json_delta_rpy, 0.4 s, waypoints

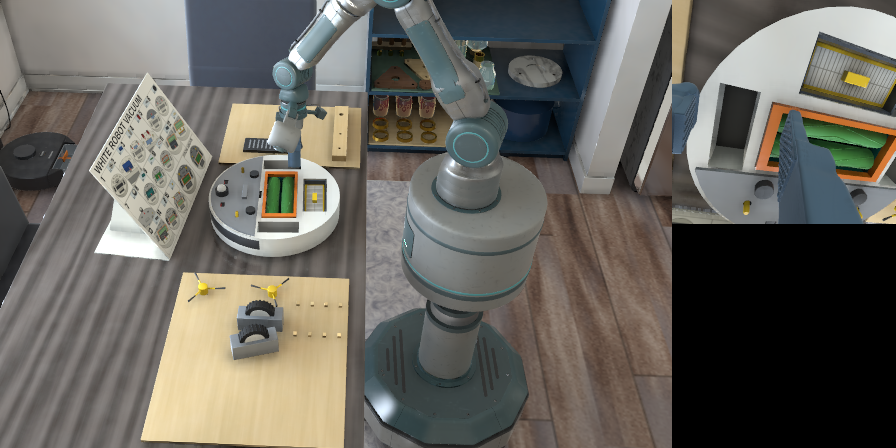R 451 -125 866, -1 16 -99, -2 99 16, 69. Base. Camera 338 1475 2103, 0 -74 -67, -100 -2 2

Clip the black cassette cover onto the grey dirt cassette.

{"arm": {"position": {"x": 81.2, "y": -142.0, "z": -34.8}, "rotation": {"roll": -1.1, "pitch": -0.5, "yaw": -0.8}}}
